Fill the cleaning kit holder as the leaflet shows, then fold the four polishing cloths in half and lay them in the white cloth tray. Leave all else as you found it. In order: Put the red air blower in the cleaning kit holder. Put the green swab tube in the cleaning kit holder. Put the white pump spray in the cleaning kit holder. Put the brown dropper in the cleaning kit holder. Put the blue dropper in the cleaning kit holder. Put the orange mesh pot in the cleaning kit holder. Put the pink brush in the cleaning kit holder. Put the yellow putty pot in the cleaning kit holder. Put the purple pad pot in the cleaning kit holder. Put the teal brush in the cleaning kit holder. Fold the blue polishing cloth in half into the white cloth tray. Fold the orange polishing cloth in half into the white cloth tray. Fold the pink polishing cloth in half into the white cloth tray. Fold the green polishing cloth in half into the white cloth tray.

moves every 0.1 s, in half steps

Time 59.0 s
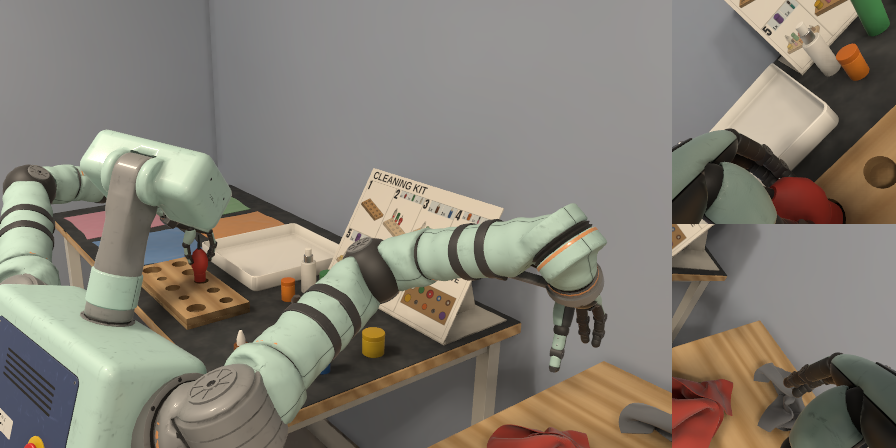C518 R579604442500600500569500573081t513490603i518589604m503590605e514586465 L420641615500600500422500438032t513484604i517440605m504440605e358579544

L499502496
L499502496
L499500496
L501500494t503483496m500505498
L501500494
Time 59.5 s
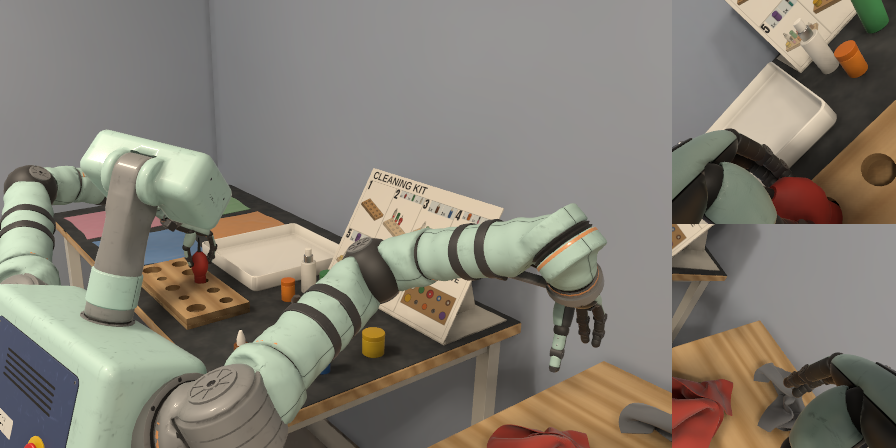C518 R579604442500600500569500573081t513490603i518589604m503590605e514586465 L420642615500600500422500438032t513484604i517440605m504440605e358579544

L499500496
L499500496
L499500496
L499500496t500484496
L499500496
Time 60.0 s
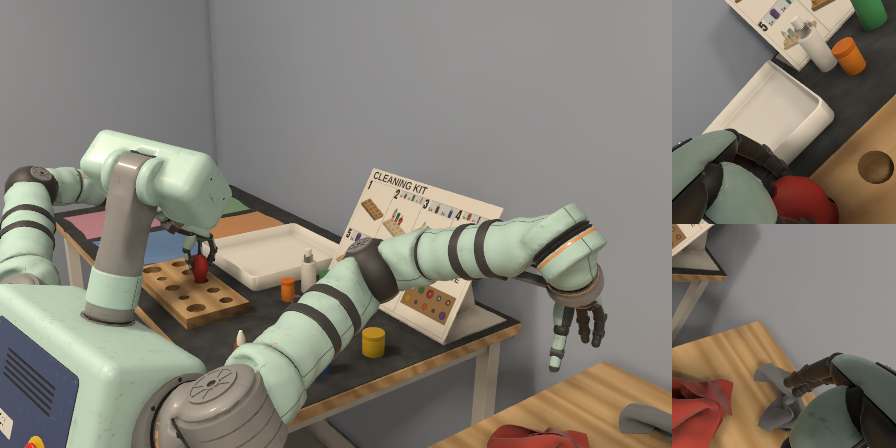C518 R579604442500600500569500573081t513490603i518589604m503590605e514586465 L420644615500600500422500438031t514484604i517440605m504440605e358580545

L501500496
L501500496
L499500496
L499502496
L499502496
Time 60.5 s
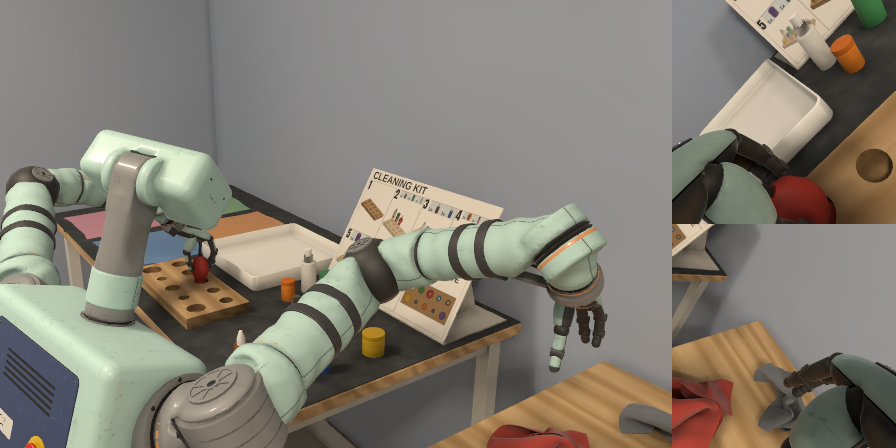C518 R579603442500600500569500573081t513490603i518589604m503590605e514586465 L420645615500600500422500438031t513484604i517440605m504440605e359580545

L499504496
L499506496
L499496496
hold
hold
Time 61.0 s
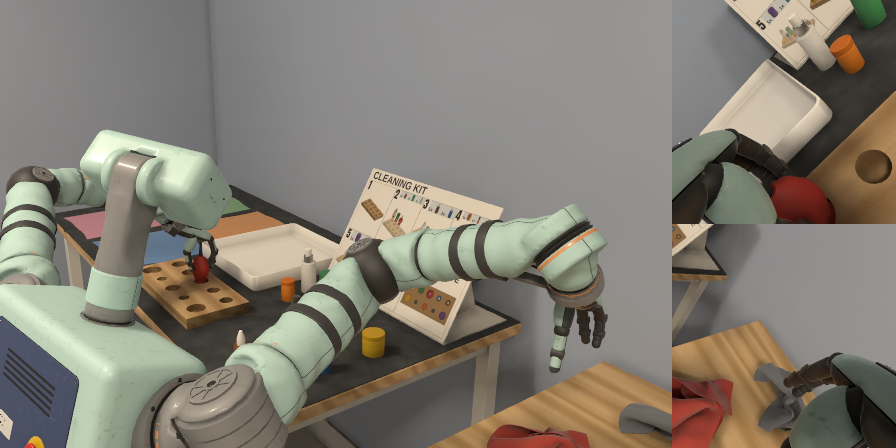C518 R579604442500600500569500573081t513490603i518589604m503590605e514586465 L420645615500600500422500438031t512483604i518440605m504440605e359580545

hold
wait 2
Lt501492499i500505499m500503499
Lt500499500i500501500m500501500
Lt500501500i500499500m500499500
Lt500501500i500498500m500498500
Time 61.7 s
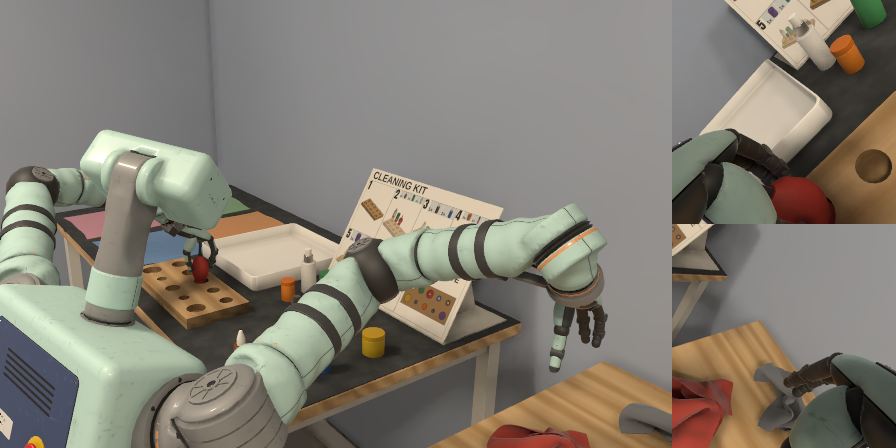C518 R579604442500600500569500573081t513490603i518589604m503590605e514586465 L420645615500600500422500438035t512486604i518438606m504438605e359580545

Lt500501500i500498500m500498500
Lt500502500i500498500m500497500
Lt500508500i500490500m500491500
Lt501515500i500483499m500485500
Lm500487500
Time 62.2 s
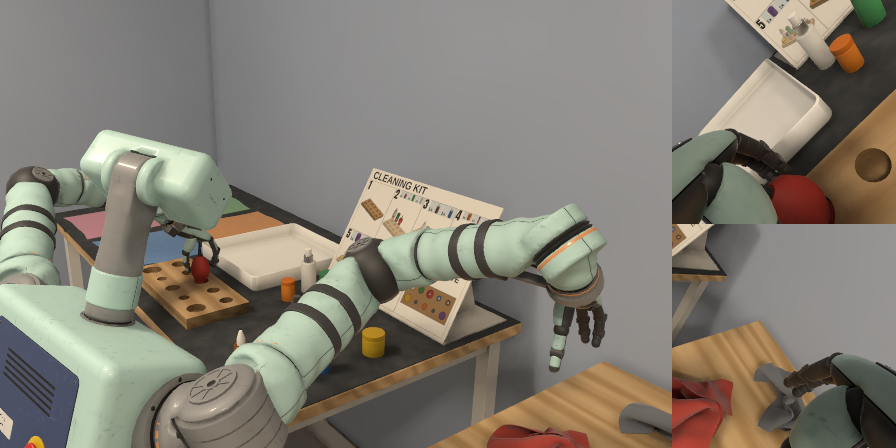C518 R579604442500600500569500573081t513490603i518589604m503590605e514586465 L420645615500600500422499438058t512496604i518425605m503426605e359580545

L499494496t501507500i500493500
Li500499500
hold
hold
L499496496
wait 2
L501488496
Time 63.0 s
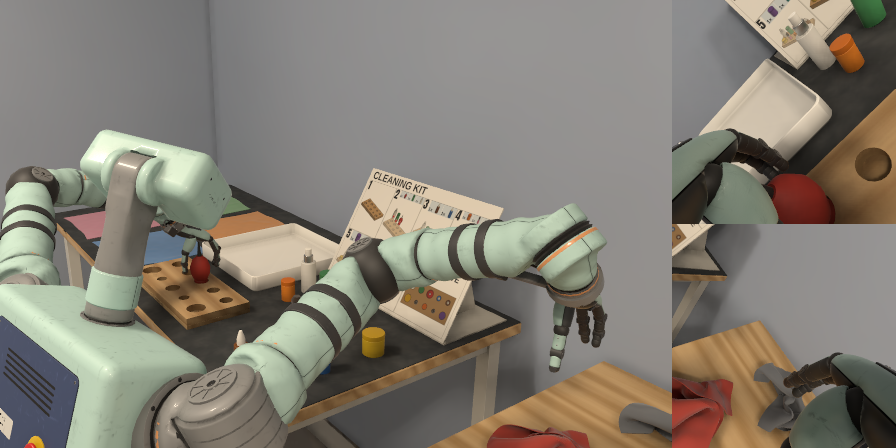C518 R579604442500600500569500573081t513490603i518589604m503590605e514586465 L420645615500600500422500438066t513500604i518421605m503421605e359580545

L501480496
L499468496
L499454494
L499436494
L499424494
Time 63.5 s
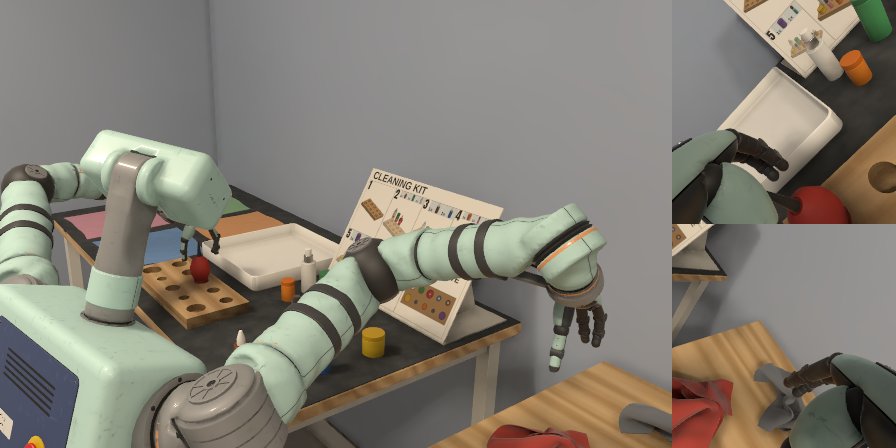C518 R579604442500600500569500573081t513490603i518589604m503590605e514586465 L420635615500600500422500438066t513500604i518421605m503421605e357578543

L503418494
L512420492
L537440484
L561464476502504500500e542480503
L575484475e545492510
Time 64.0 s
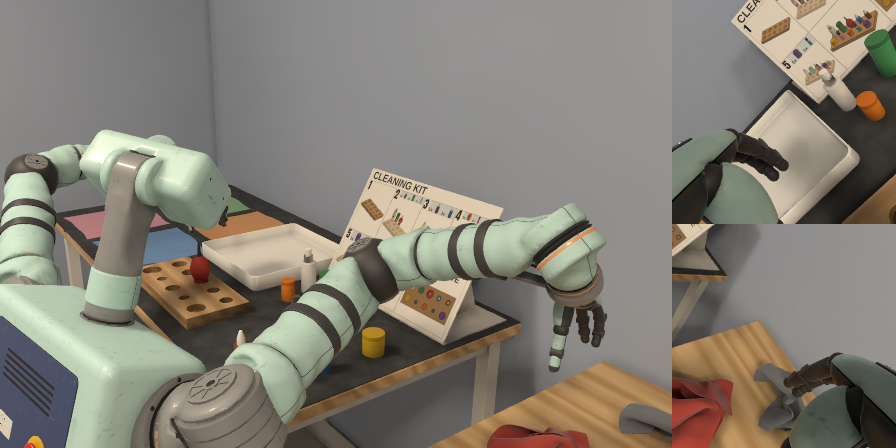C518 R579604442500600500569500573081t513490603i518589604m503590605e514586465 L428619612500600500421500439066t513500604i518421605m503421605e361573542

L580498473500504500500e551498513
L580504471500504500500e551504513
L578504473500504498500e550510515
L578502473500506498500e555508512
L578502471e561508513
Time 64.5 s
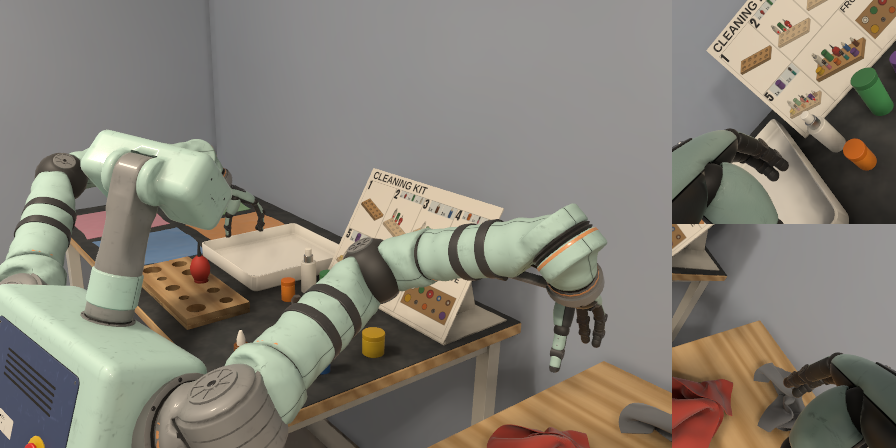C518 R579604442500600500569500573081t513490603i518589604m503590605e514586465 L448620606499600500419500441066t513500604i518421605m503421605e374574545

L580502471500504498500e559512510
L576502473500504498500e560512506
L561502478e554510503
L546502484500504500500e539522507
L537500484e529550521
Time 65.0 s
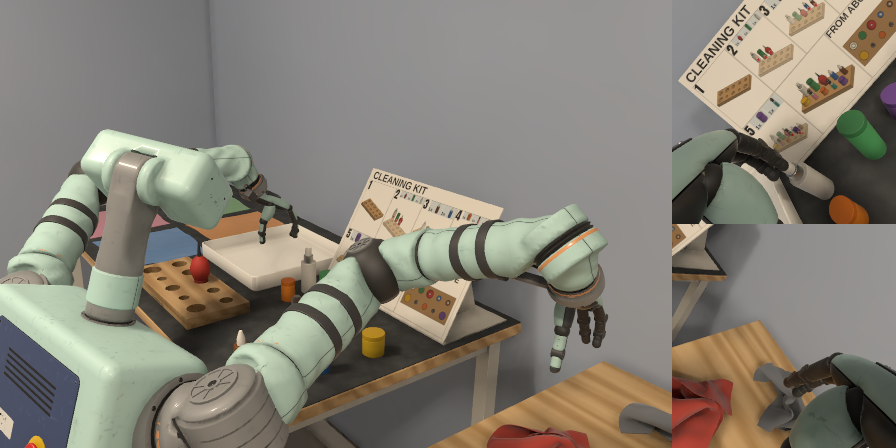C518 R579604442500600500569500573081t513490603i518589604m503590605e514586465 L468621600499600500417499444066t513500604i518421605m503421605e388577547

Re502504500 L524500490502502498500e514568527
Le505550515
L498494500500498498500
hold
hold
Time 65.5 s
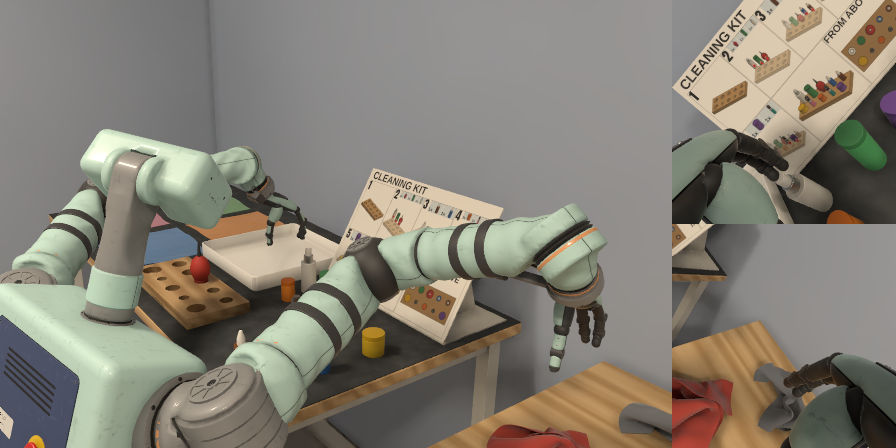C518 R579603442500600500569500573081t513490603i518589604m503590605e514585465 L472622599500600500417500445066t513500604i518421605m503421605e388586550

L495494493
L488492490
Re502504500 L476486484e480486497
L467478478e469478493
L457472470500498500500e457476490
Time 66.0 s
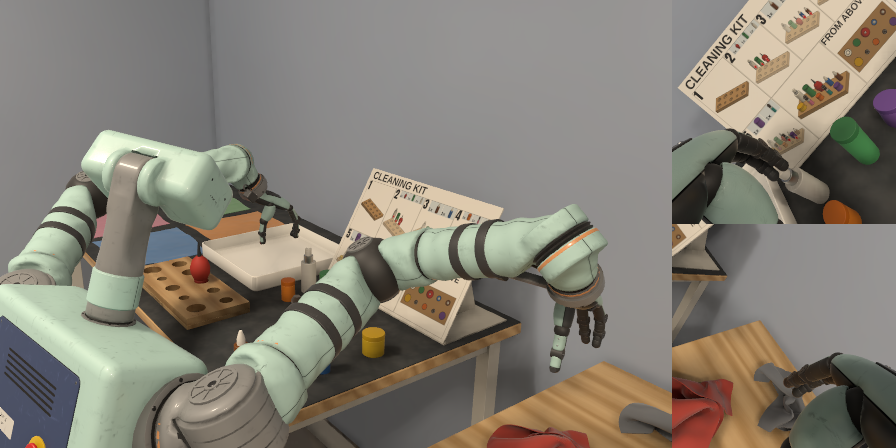C518 R579604442500600500569500573081t513490603i518589604m503590605e514585465 L468619596500600501417501445066t513500604i518421605m503421605e382582550

L445470464500496500500e447472487
L440466461
L436464458498498500500
L438466461498496502500
L443468464
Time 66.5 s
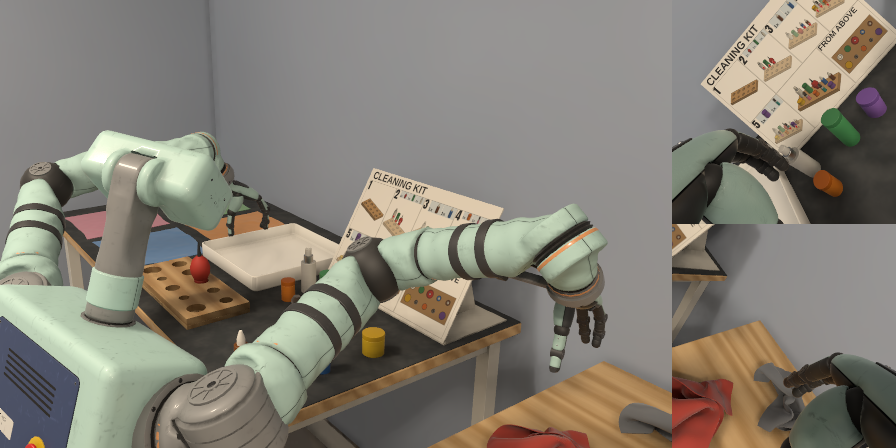C518 R579603442500600500569500573081t513490603i518589604m503590605e514585465 L451611586501600501419501442066t513500604i518421605m503421605e363578545

L453472469498498502500
L464478475
L475484481
L484488487
hold
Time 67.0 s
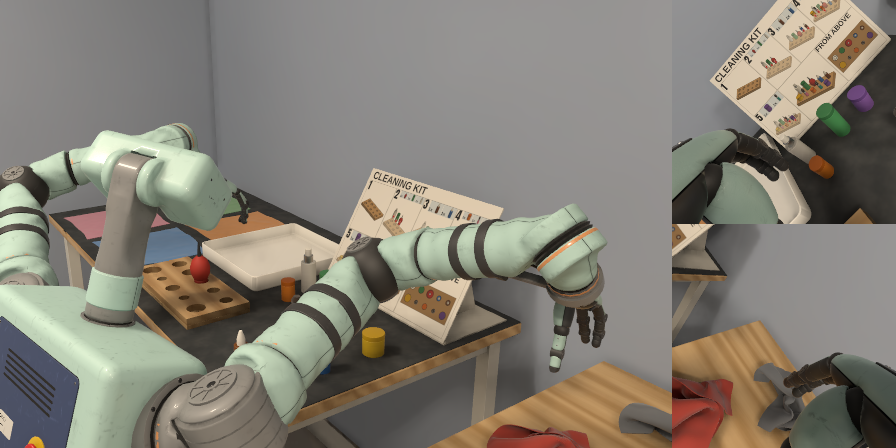C518 R579604442500600500569500573081t513490603i518589604m503590605e514585465 L442606580500600500419501441066t513500604i518421605m503421605e355579543

hold
hold
hold
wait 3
L498496500
L495494503502498500500
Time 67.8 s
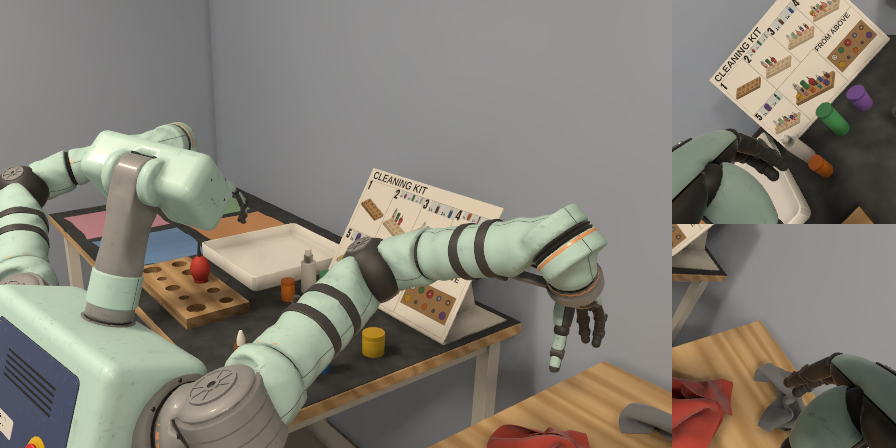C518 R579604442500600500569500573081t513490603i518589604m503590605e514585465 L442606580500600500419500441066t513500604i518421605m503421605e355579543

L489492506502496498500
L478488510502492498500
L471484517504490499500
L463482524505488497500e485500493
L455482527505486497500e479500490
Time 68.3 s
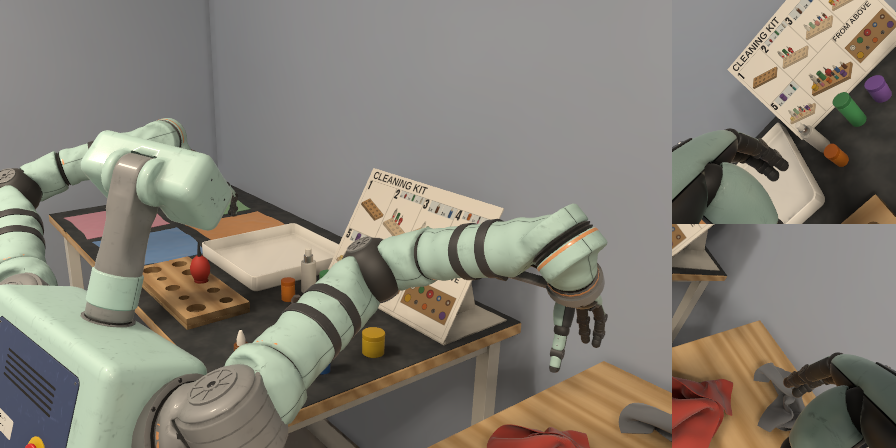C518 R579604442500600500569500573081t513490603i518589604m503590605e514585465 L436604585502600503424503435066t513500604i518421605m503421605e351580542

L448484530503486496500e477506492
L445488533501484494500e477516494
L444492533501482492500e475520494
L445498533499484492500e474524497
L450508530495486491500e481530505
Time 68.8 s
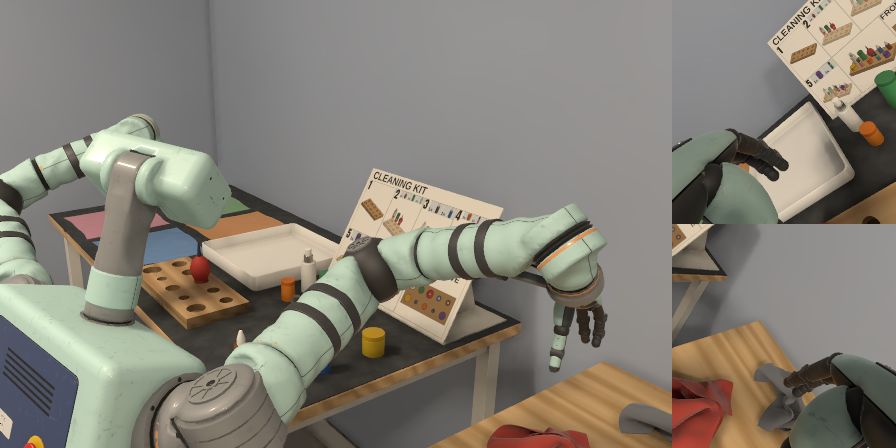C518 R579604442500600500569500573081t513490603i518589604m503590605e514585465 L421602595508600504435508424066t513500604i518421605m503421605e343586539

L461518528493486491500e484542507
L475526526492490488500e494544513
L490534521490494490500e505544519
L510536514490498490500e512546522
L531538507489502492500e525544529
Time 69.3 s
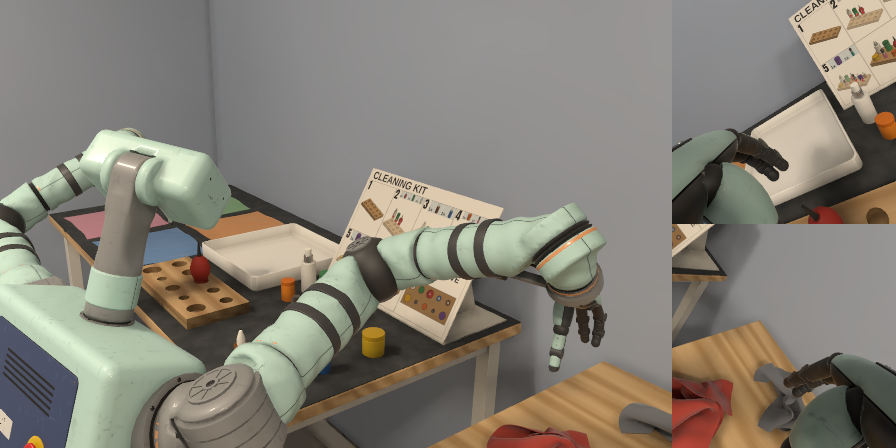C518 R579603442500600500569500573081t513490603i518589604m503590605e514585465 L417611602518598496442507419066t513500604i518421605m503421605e341599544

L551538501489506494500e539542535
L570532494491512494500e549534535
L584524484492516497500
L594514476496518501500e570522539
L599504469500520502500e575510535
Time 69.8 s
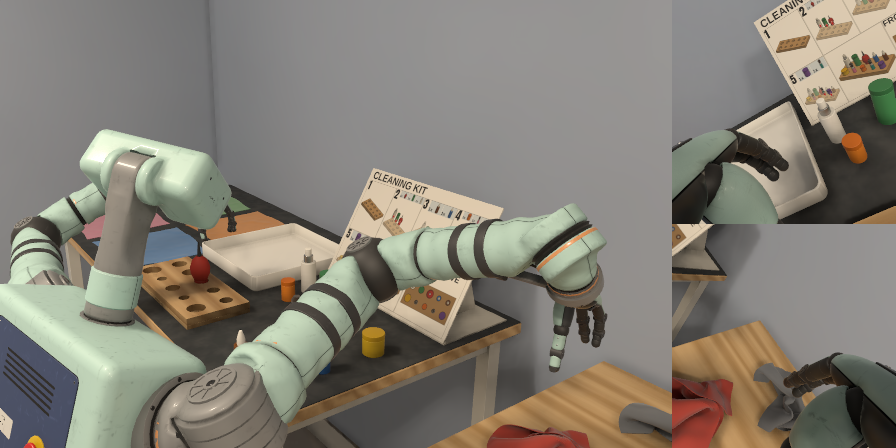C518 R579604442500600500569500573081t513490603i518589604m503590605e514585465 L437620600519597485433501426066t513500604i518421605m503421605e355607553

L602494463501520504500e576498530
L597486458505520505500e579488526
L591480455509520506500e572482519
L581476453511518508500e573474515
L571474456513516508500e565472509
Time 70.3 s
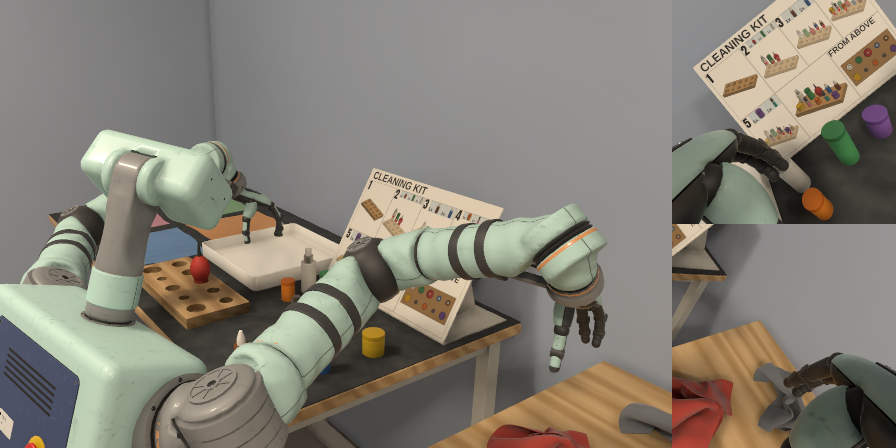C518 R579604442500600500569500573081t513490603i518589604m503590605e514585465 L463617590509599487420499440066t513500604i518421605m503421605e375602559

L560472460513514508500e556470504
L549472464513512506500e547468500
L538476470511508506500e541474499
L528480477509506506500e533480498
L519484483508506503500e525486498
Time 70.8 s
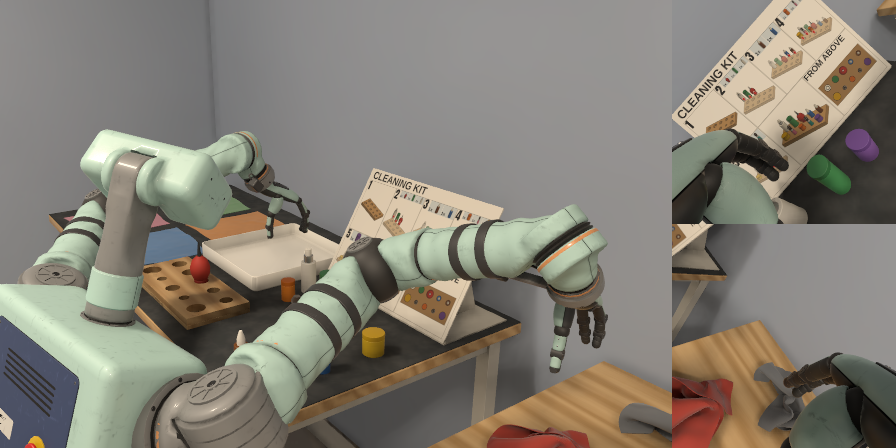C518 R579604441500600500569500573081t513490603i518589604m503590605e514585465 L475611581500600498415499448066t513500604i518421605m503421605e387594559

L510488490
L503494494
hold
hold
L504500499502500500500
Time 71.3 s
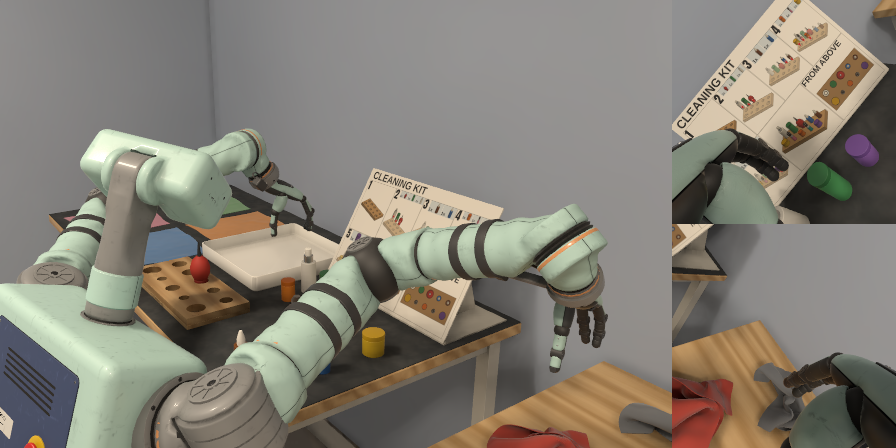C518 R579604442500600500569500573081t513490603i518589604m503590605e514585465 L477610581500600500414500449066t513500604i518421605m503421605e388593559

L510504502
L519512509
L528520515
L539528521
L548534525
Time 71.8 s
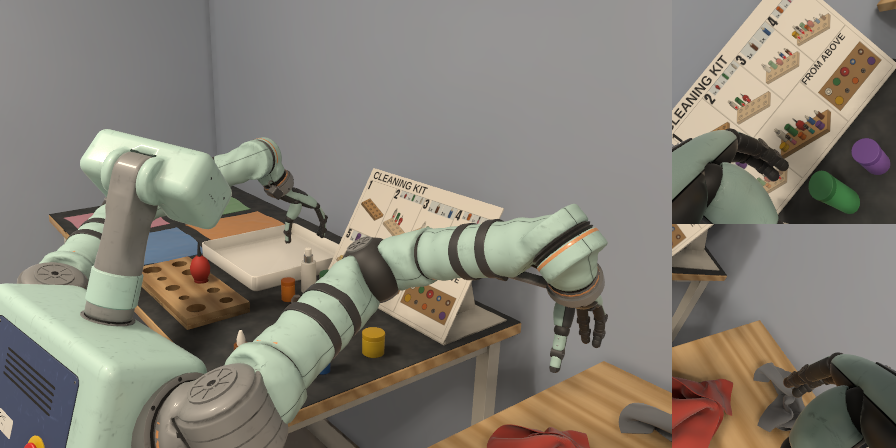C518 R579604442500600500569500573081t513490603i518589604m503590605e514585465 L485616585499600500414499449066t513500604i518421605m503421605e395596559

L550540527
L550546525
L539556519
L526566515
L513568506
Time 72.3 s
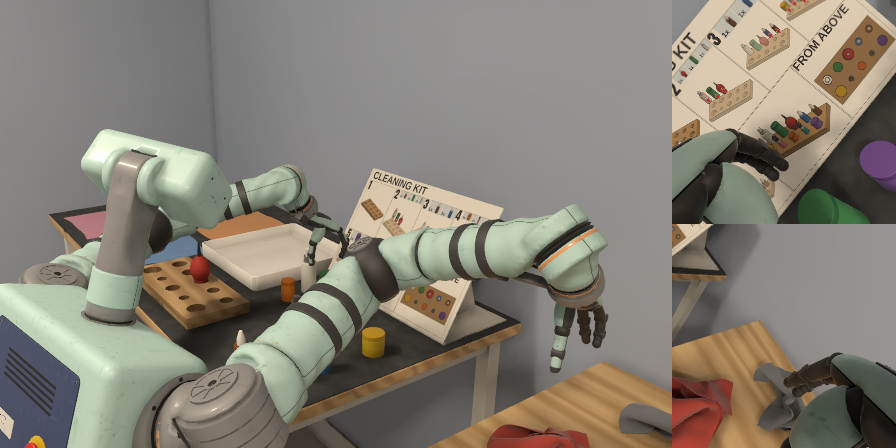C518 R579604442500600500569500573081t513490603i518589604m503590605e514585465 L496633591499600500414499449066t513500604i518421605m503421605e407604558

L504566501502500498500
L498556498
L498544498
L498528498
L498516498
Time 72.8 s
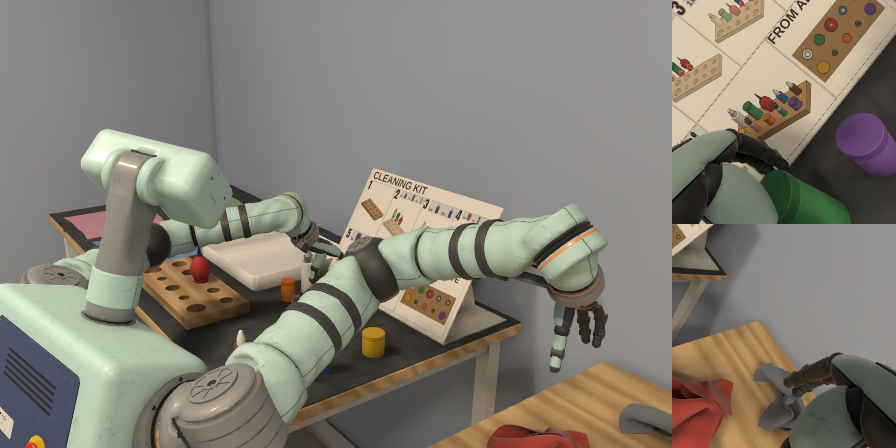C518 R579604442500600500569500573081t513490603i518589604m503590605e514585465 L497646591500600501414500449066t513500604i518421605m503421605e406611559

L498506498
hold
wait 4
L496496499
hold
L498496498
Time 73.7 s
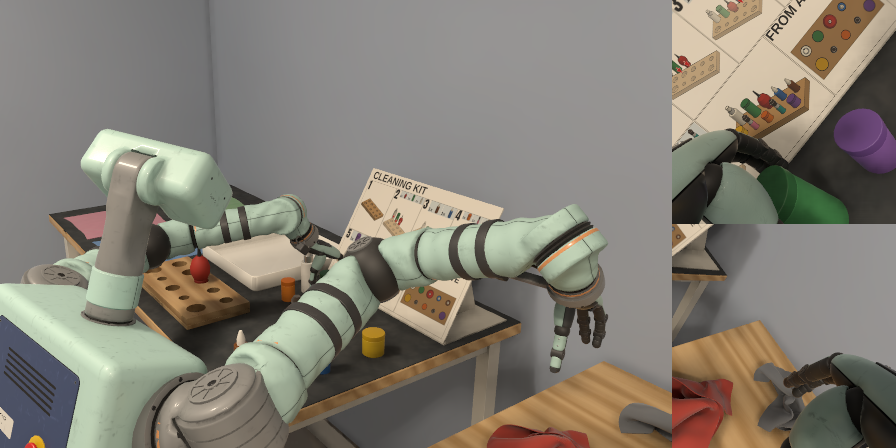C518 R579604442500600500569500573081t513490603i518589604m503590605e514585465 L496646592500600501414500449066t513500604i518421605m503421605e405612559

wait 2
L499496496t500494500i500506500m500505500
L499496494
Li500505500m500505500
Lt500495500i500505500m500505500
Lt499495500i500505500m500505500
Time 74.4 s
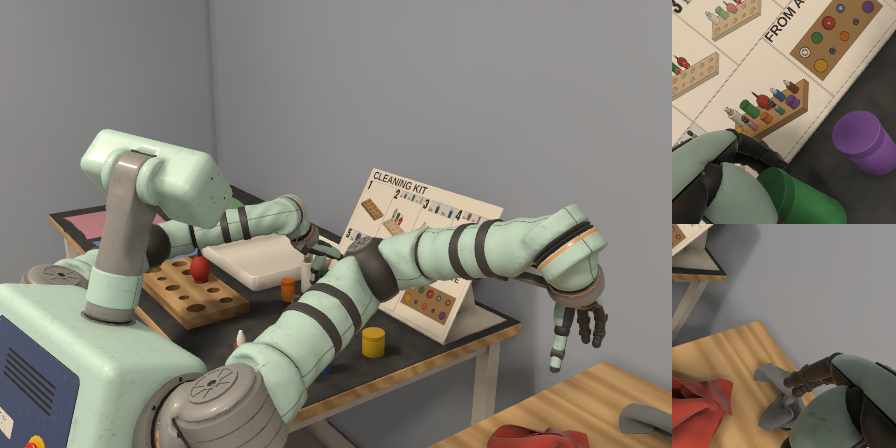C518 R579604442500600500569500573081t513490603i518589604m503590605e514585465 L496646591500600501414500449054t513494604i518428605m504427605e405612559

Lt499495500i500505500m500505500
Lt500495500i500505500m500505500
Lt500495500i500505500m500505500
Lt500496500i500505500m500505500
Lt500496500i500505500m500505500
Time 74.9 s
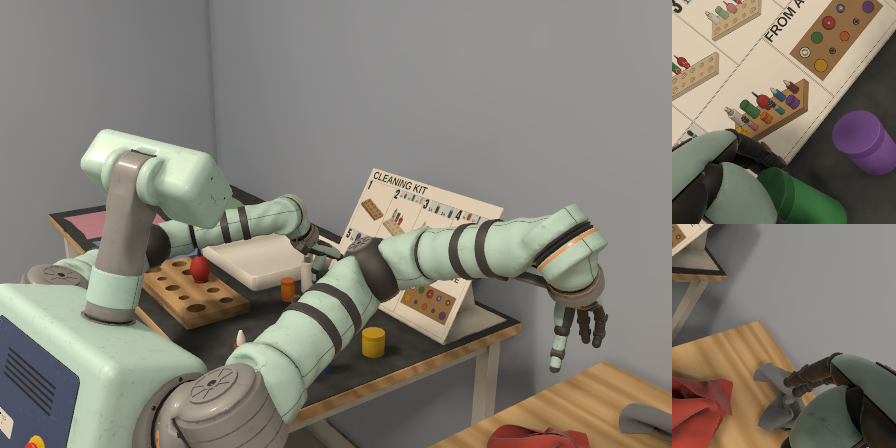C518 R579604442500600500569500573081t513490603i518589604m503590605e514585465 L496646591500600501414500449039t513487604i517436605m504435605e405612559

Lt500496500i500505500m500505500
Lt500496500i500505500m500505500
L496494497t500501500i501500500m500505500
L496488497t500495499i500502499m500501499
L498476498t501488498i500506499m500502499
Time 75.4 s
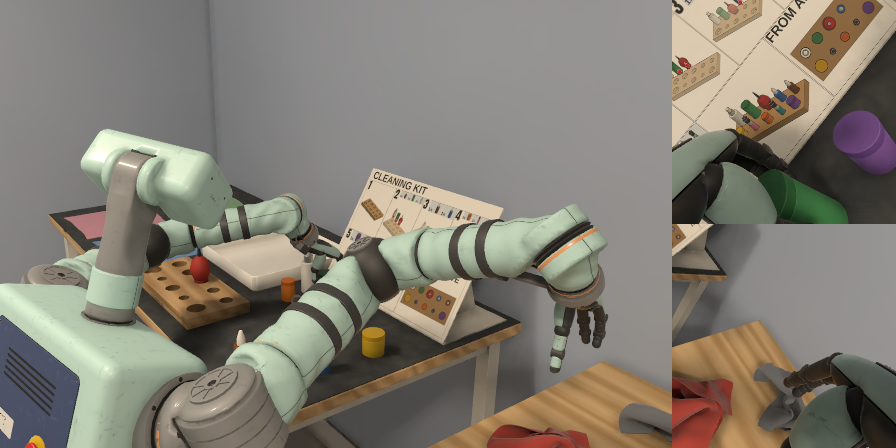C518 R579604442500600500569500573081t513490603i518589604m503590605e514585465 L496645591500600501414500449034t513486605i518440605m504440606e405611559

L498462498t501481496i499510498m500504498
L498446498t501484497
L498430498t501484496i499511497m500507498
L498420498
L496416497e517456493
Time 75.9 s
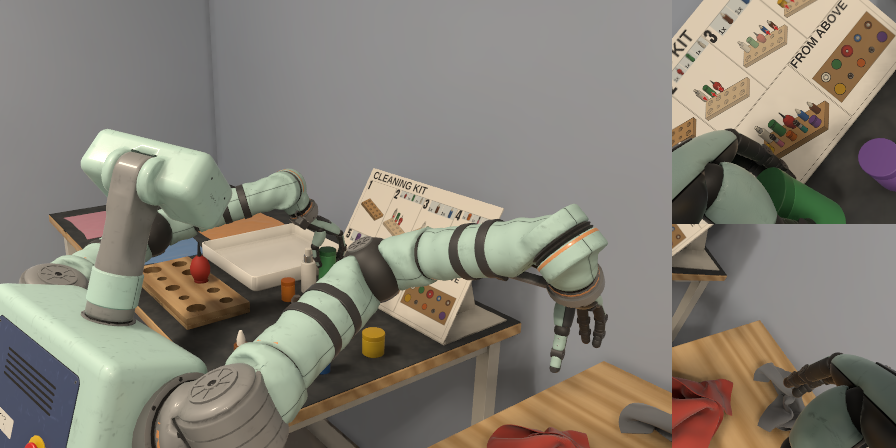C518 R579604442500600500569500573081t513490603i518589604m503590605e514585465 L496630591500600501414500449031t513483604i517441605m503439605e407604558

L487420502t501484497
L467430513500498500500
L449448524
L434470531500496500500
L425488534500494500500
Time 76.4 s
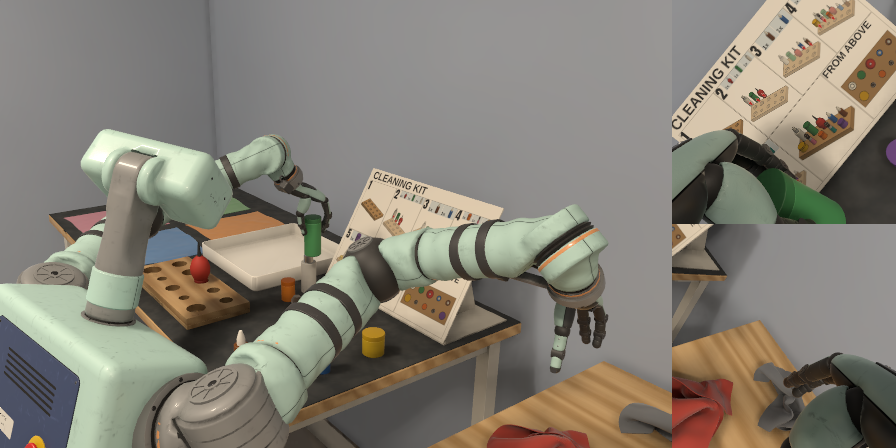C518 R579604441500600500569500573081t513490603i518589604m503590605e514585465 L486615596500600501415500447031t513484604i517441605m503439605e401596559

L425494534500496500500
L425494534500496500500
L425496534
L425496534500496500500
L425496534500494502500
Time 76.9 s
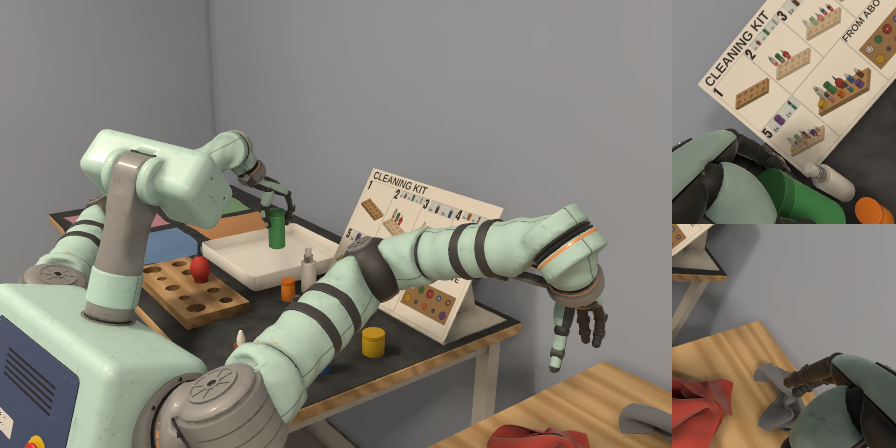C518 R579604442500600500569500573081t513490603i518589604m503590605e514585465 L465614607501600501417501444031t513484604i517441605m503439605e385597560

L425494534
L425494534500496500500t500483496i500510498
L425494534500494500500
L425494532500494500500
L423496531500494500500
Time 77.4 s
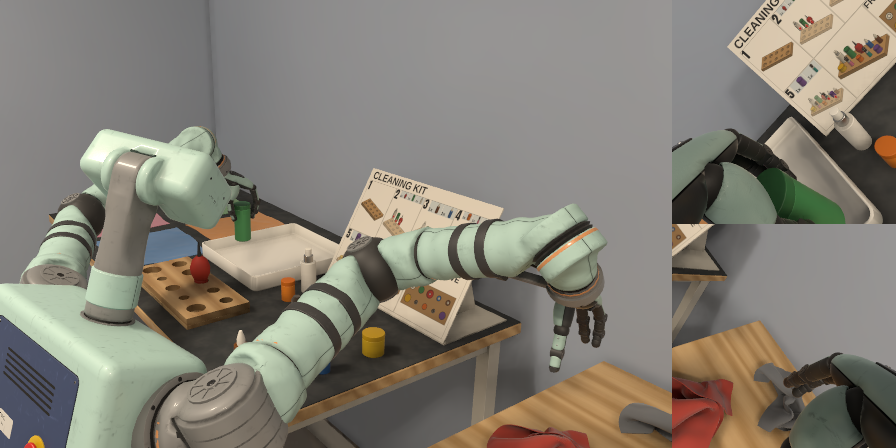C518 R579604442500600500569500573081t513490603i518589604m503590605e514585465 L444614617501600500420501440031t512484604i518441605m503439605e373597558

L422496527500496502500
L423496525500496502500
L423496523500496500500
L421496521500496500500
L420500518500494500500
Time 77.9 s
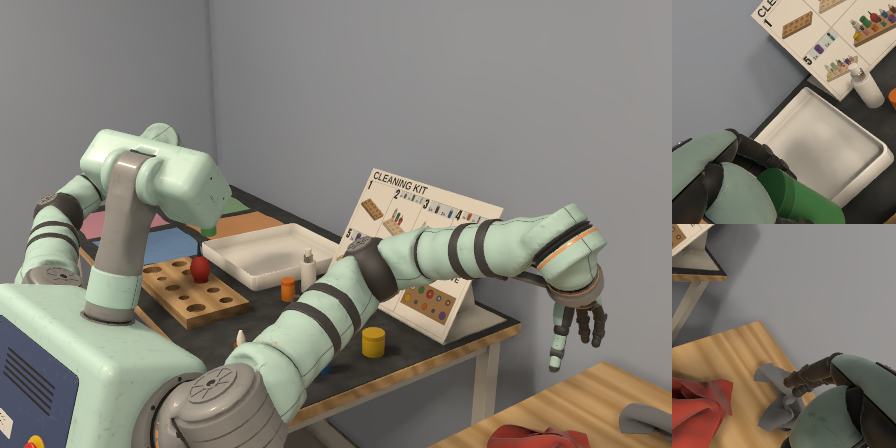C518 R579604442500600500569500573081t513490603i518589604m503590605e514585465 L422614625500600500422500437031t512484604i518441605m503439605e364596555

L428514516
L450540509500496502500e477502490
L471560503
L488570500
L496568497
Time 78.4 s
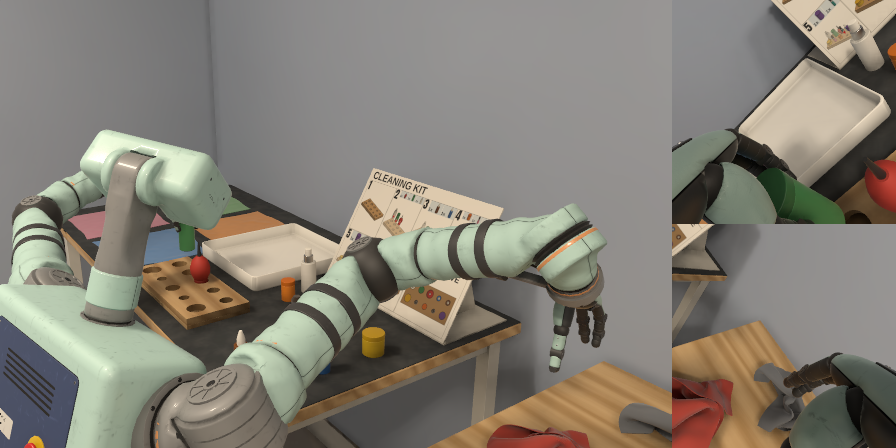C518 R579604442500600500569500573081t513490603i518589604m503590605e514585465 L410627628500600500424500435031t512484604i518441605m503439605e355597552

L499558496
L499542496
L501526496
L501512496
hold
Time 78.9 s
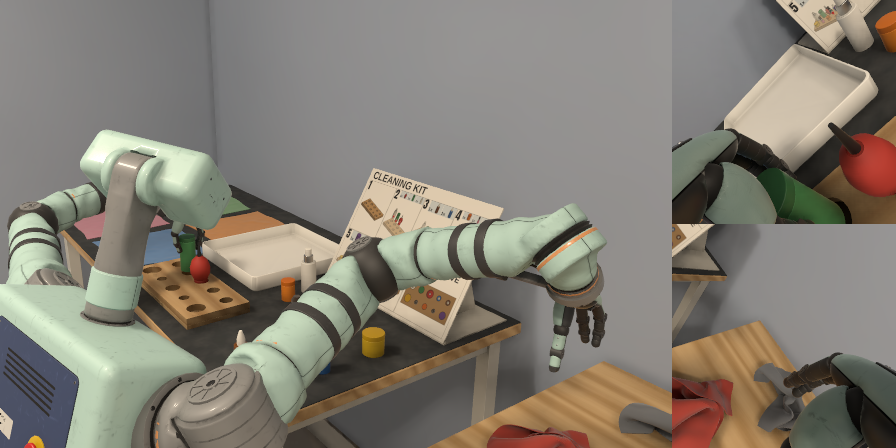C518 R579603442500600500569500573081t513490603i518589604m503590605e514585465 L410639628500600500424500435031t512484604i518441605m503439605e353600551

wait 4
L501496496
hold
L501496496
hold
hold
L501496496
L503496494
L505498495
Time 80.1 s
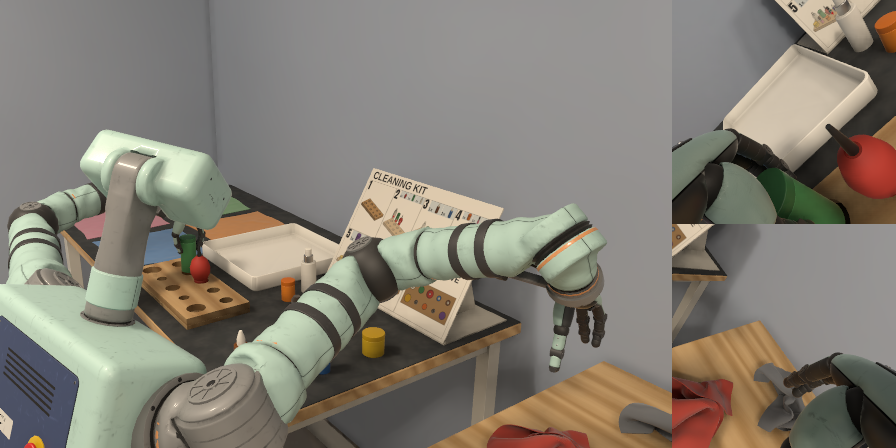C518 R579604442500600500569500573081t513490603i518589604m503590605e514585465 L411639627500600500424500435031t512484604i518441605m503439605e353600551

L503500496
L501500496
L499500496
L499500496
L499502496
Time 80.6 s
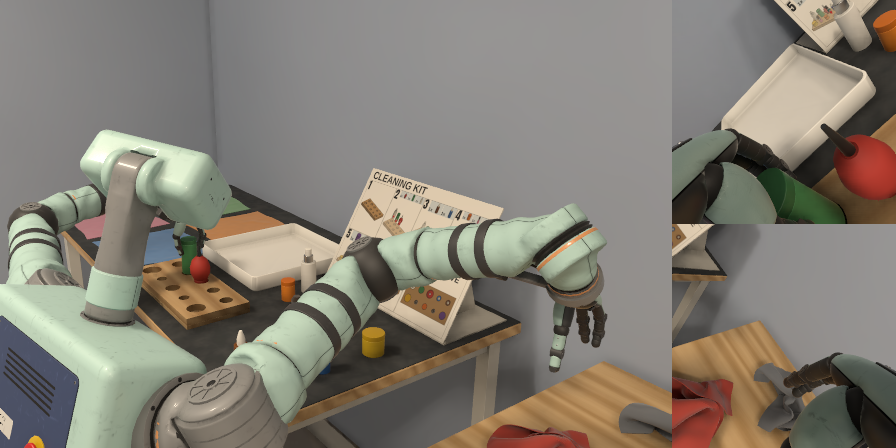C518 R579604442500600500569500573081t513490603i518589604m503590605e514585465 L411640627500600500424500435031t512484604i518441605m503439605e353600551

L501502496
L500502498
L500504498
L499504496
L499504496
